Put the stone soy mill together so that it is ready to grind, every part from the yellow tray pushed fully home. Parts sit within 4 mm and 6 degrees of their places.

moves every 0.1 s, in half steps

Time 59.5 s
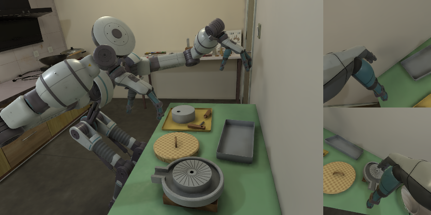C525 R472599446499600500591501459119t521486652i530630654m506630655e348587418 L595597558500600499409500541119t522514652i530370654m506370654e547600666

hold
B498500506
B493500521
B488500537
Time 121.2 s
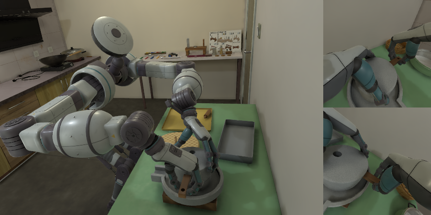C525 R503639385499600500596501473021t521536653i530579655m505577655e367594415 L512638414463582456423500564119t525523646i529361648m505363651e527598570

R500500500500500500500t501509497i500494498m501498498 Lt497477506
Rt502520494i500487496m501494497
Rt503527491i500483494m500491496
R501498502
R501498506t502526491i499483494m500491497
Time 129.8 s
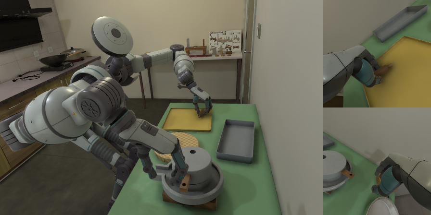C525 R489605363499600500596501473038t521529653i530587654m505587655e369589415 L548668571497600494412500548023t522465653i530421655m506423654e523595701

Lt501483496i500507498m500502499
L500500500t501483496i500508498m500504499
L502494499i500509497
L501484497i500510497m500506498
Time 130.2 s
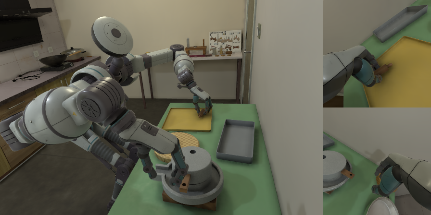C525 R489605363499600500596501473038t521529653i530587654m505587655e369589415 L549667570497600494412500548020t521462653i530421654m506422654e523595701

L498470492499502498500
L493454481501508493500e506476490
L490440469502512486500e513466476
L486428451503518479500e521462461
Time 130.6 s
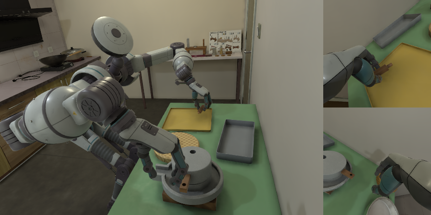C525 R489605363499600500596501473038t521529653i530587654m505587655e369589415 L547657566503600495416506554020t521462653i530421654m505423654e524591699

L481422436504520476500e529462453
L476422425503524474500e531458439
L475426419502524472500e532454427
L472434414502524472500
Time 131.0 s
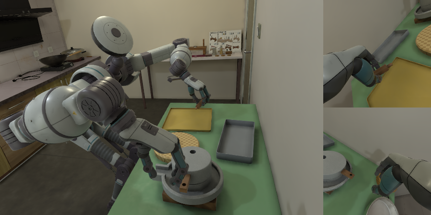C525 R489605363499600500596501473038t521529653i530587654m505587655e369588415 L543641550522597495428519567020t521462653i530421654m505423654e530582687

L473442411504524471500
L473446406504526471500e529460411
L472452403504526471500e526460406
L471454401502524472500e524468405
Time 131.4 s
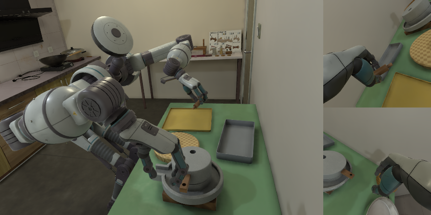C525 R489605363499600500596501473038t521529653i530587654m505587655e369588415 L538630531540591493447530579020t521462653i530421654m505423654e537574668

L470460399502524472500e520474402
L470464399502526471500e514474403
L469468397503526470500e509468403
L469472397502524472500e506472404
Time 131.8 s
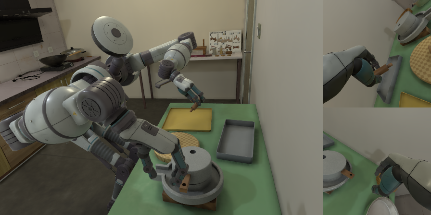C525 R489605363499600500596501473038t521529653i530587654m505587655e369588415 L533623510556582487468536588020t521462653i530421654m505423654e540567648

L471476396502524472500e502478406
L471478396502526471500e499486410
L471482396503526470500e496484411
L470482395502526472500e490484409
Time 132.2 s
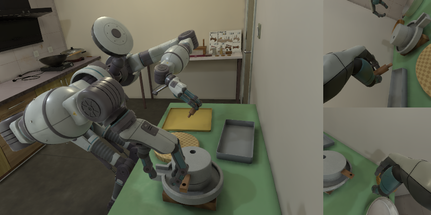C525 R489605363499600500596501473038t521529653i530587654m505587655e369589415 L528618488569569477492538592020t521462653i530421654m505423654e539563627

L470486395502526472500e488486413
L472488394502526472500e487492416
L473492396502526472500e483494417
L475492395502526471500e482498420
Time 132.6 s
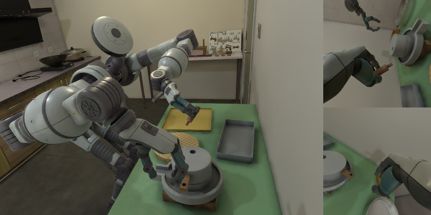C525 R489605363499600500596501473038t521529653i530587654m505587655e369588415 L522615468575557468513536593020t521462653i530421654m505423654e536560609

L473494396502526471500e478498422
L472496394504526471500e477500423
L472500394504526471500e474504422
L475502395502526472500e485532430
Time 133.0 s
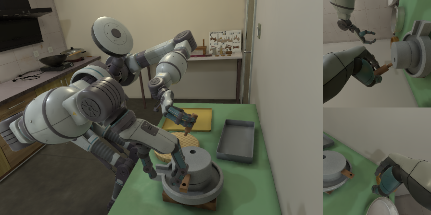C525 R489605363499600500596501473038t521529653i530587654m505587655e369589415 L516613442579540453539526588020t521462653i530421654m505423654e530559592

L475506397502526472500e495574434
Re498502501 L477508396502526472500e500600440
L479510395504526471500e496608440
Re502500499 L479510395504526471500e490608441
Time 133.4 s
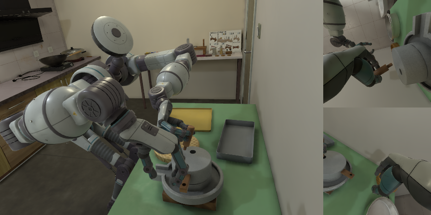C525 R490605363499600500596501473038t521529653i530587654m505587655e369588415 L511614420576526441558514580020t521462653i530421654m505423654e529575578

L477516396502526472500e481608436
L477524396502526472500e473600438
L481522398502526472500e464584437
L482524411501524475500e462564443
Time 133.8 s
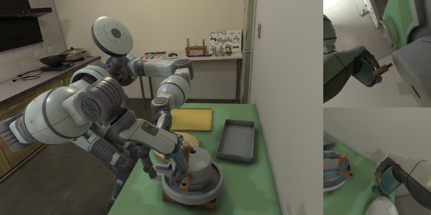C525 R489605363499600500596501473038t521529653i530587654m505587655e369589415 L505618398568514428572500569020t521462653i530421654m505423654e523594564

L485526425501520479500e462536447
L490518447501516484500e471514463
L495514467502510490500e480504476
L500510487e491504491
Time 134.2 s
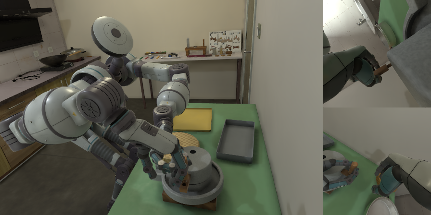C525 R489605363499600500596501473038t521529653i530587654m505587655e369589415 L503621388562508422578491562020t521462653i530421654m505423654e516598556

L500504496499502498500e497502499
Le502500504
hold
hold
hold
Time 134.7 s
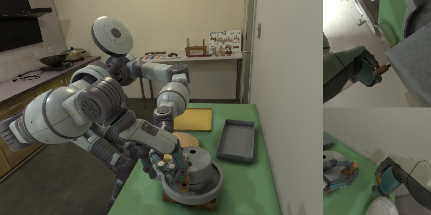C525 R489605363499600500596501473038t521529653i530587654m505587655e369589415 L503621387562507422578491561020t521462653i530421654m505423654e516598555

L500502500
L500504500496500502500t502486496i499510497
L498508501
L500510500496500502500
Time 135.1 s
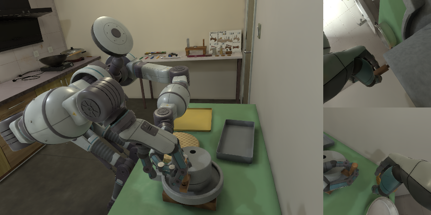C525 R489605363499600500596501473038t521529653i530587654m505587655e369589415 L502622387562506422579493562020t522462653i530421654m505423654e516601555

L500510500
L498512501
L498512501
L500514500
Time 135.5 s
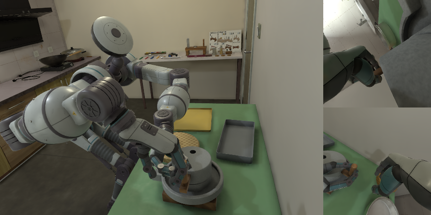C525 R489605363499600500596501473038t521529653i530587654m505587655e369588415 L502624388562505422579494562020t521462653i529421654m505423654e516605556

L502516499
L502500499
hold
hold
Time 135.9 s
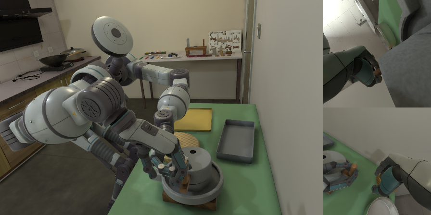C525 R489605363499600500596501473038t521529653i530587654m505587655e369589415 L502624388562506422579494562020t522462653i529421654m505423654e516605556

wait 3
Lt501488497i500508498m501505498
Lt500496499i500503499m500502499
Lt500501500i500499500m500499500
hold
Lt500501500i500499500m500499500
L501500497i500499500m500499500
L501498497t500502500i500497500m500497500
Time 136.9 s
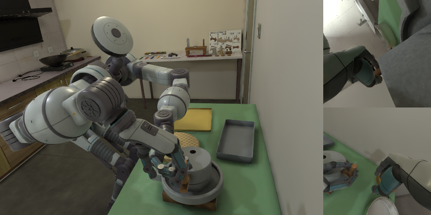C525 R489605363499600500596501473038t521529653i530587654m505587655e369588415 L502624387562506422579493562024t522465653i530419654m505421654e516605556

L501496497t500503500i500497500m500497500
L502496499t500503500i500498500
Lm500497500
L500498500
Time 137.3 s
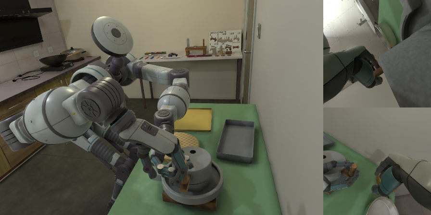C525 R489605363499600500596501473038t521529653i530587654m505587655e369588415 L503623387562506422579493562030t522468653i530416654m505417654e516605555

Lt500496500i500502500m500503500
Lt500495500i500504500m500505500
Li500504500
Lt500501500i500504500m500505500
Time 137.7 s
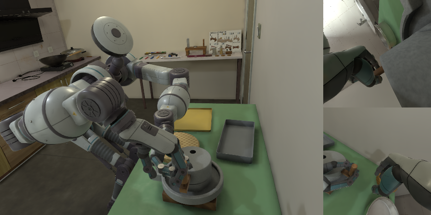C525 R489605363499600500596501473038t521529653i530587654m505587655e369588415 L502623387562506422579493562023t522464653i530420655m505421654e516604555

Li501500500m500505500
Lt500499500m501500500
Lt500488497i500506498m500501499
Lt501478494i499513497m500504498
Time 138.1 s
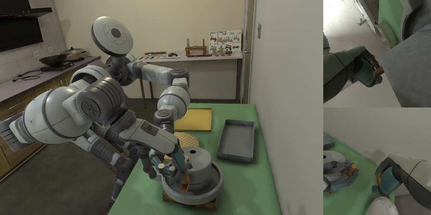C525 R489605363499600500596501473038t521529653i530587654m505587655e369588415 L502623387562506422579493562021t522463653i530421654m506423654e516604555

Lt502472490i499517494m500508496
Lt503474491
L500500500t503474491i500518494m501509496
hold
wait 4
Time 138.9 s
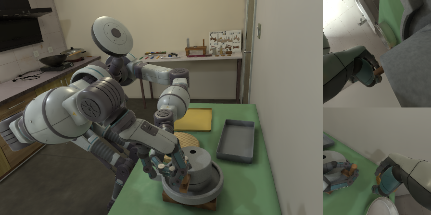C525 R489605363499600500596501473038t521529653i530587654m505587655e369588415 L502623387562506422579494562019t522462653i530422654m506423654e516605555

L500502500
L500504500
L499508498
L497512499
L497514499
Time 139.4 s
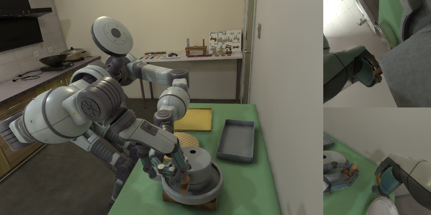C525 R489605363499600500596501473038t521529653i530587654m505587655e369588415 L502623387562505422579494562019t521462652i530422654m506423654e515606555

L499518498
L501520497
L502522499
L502524499
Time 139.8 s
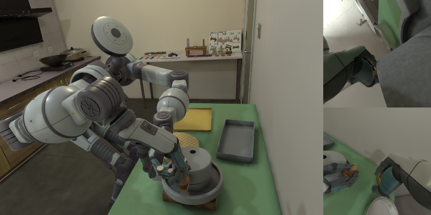C525 R489605363499600500596501473038t521529653i530587654m505587655e369588415 L501625387562505422579494562019t519462652i530422654m506423654e515608555

L502524499t507474491
L502524499
L503524501
L503522501
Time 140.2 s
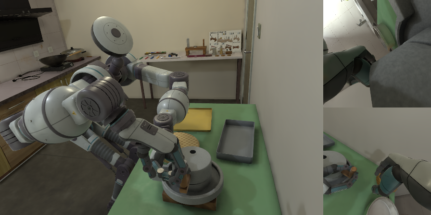C525 R489605363499600500596501473038t521529653i530587654m505587655e369589415 L501627387562505422579494562019t520462652i530422654m506423654e515610555

L504520498
L504520498t505474491
hold
hold
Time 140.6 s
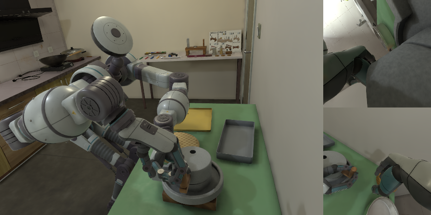C525 R489605363499600500596501473038t521529653i530587654m505587655e369588415 L502628387562505422579494562019t518462652i530422654m506423654e515611555

hold
L500510500
L499502498t504480494i500513496m500507497
L499502498502500499500t501493498i500504499m500503499
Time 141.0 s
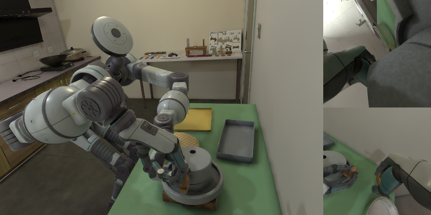C525 R489605363499600500596501473038t521529653i530587654m505587655e369589415 L502628387562505422578494562019t519462652i530422654m506422654e515610555

Lt499500500i500499500m500499500
L500502500t499500500
Lt500500499i500499500m500499500
L495496504t500500499i500499500m500499500
L492492511t500502500i500497500m500497500
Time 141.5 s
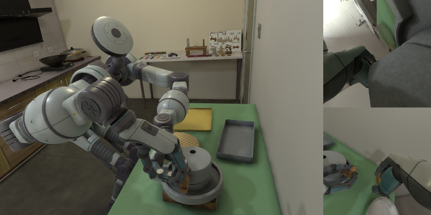C525 R489605363499600500596501473038t521529653i530587654m505587655e369588415 L501628387562505422579493562024t518464652i530420654m506420654e515609555

L484482518t501507501i500493500m500493500
L479476525t503508501m500493500
L474470530t503505501
L472468533
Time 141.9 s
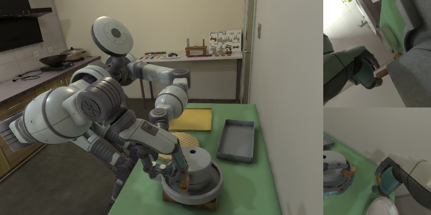C525 R489605363499600500596501473038t521529653i530587654m505587655e369588415 L497623392562505422579493561038t520471653i530413654m506413654e518606558

L472468535t501500500
L472470535
L475470532e514468516
L478472528e511470515
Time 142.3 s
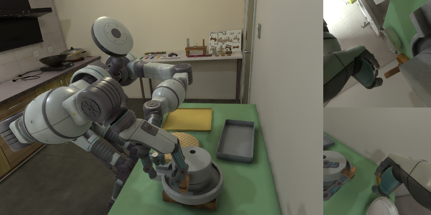C525 R489605363499600500596501473038t521529653i530587654m505587655e369589415 L491616400562505422578493562038t521471653i530413654m506413654e521600562

L483480521e507478510
L486486513
hold
L498498501
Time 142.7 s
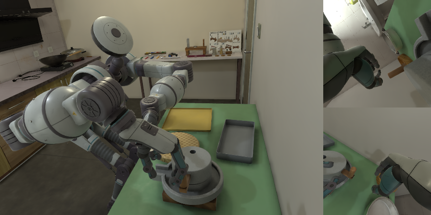C525 R489605363499600500596501473038t521529653i530587654m505587655e369588415 L489614402562505422579493562038t521471653i530413654m506413654e522596564

L502500499
hold
hold
hold
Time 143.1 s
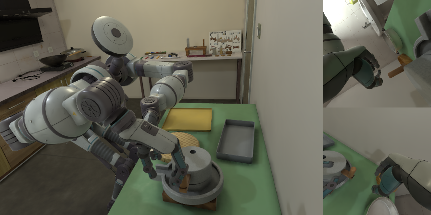C525 R489605363499600500596501473038t521529653i530587654m505587655e369588415 L489614402562505422579493562038t521471653i530413654m506413654e522596564

hold
hold
hold
hold
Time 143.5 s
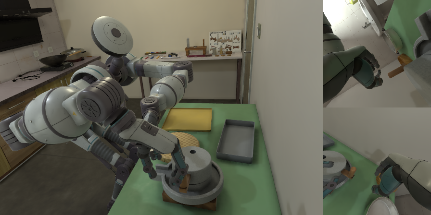C525 R489605363499600500596501473038t521529653i530587654m505587655e369588415 L489614402562505422579493562038t521471653i530413654m506413654e522596564

done
